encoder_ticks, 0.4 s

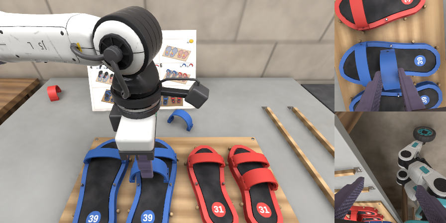R joints 70 114 -77 82 -47 102 -113, 210 -548 103, 7 61 -79, -99 11 0, 103. L joints 105 37 -86 126 -73 93 15, 321 113 116, 0 0 -100, -96 -27 0, 31. Torso joints 279. Base. Camera 151 23 435, 72 20 -66, 26 -96 0
2846,3349,1172,2981,1515,3209,764,103,3243,2468,1068,3478,1220,3112,2223,31,279,0,0,2048

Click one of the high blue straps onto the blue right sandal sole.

2846,3349,1172,2981,1515,3209,764,103,3220,2447,1051,3494,1186,3086,2253,21,279,0,0,2048
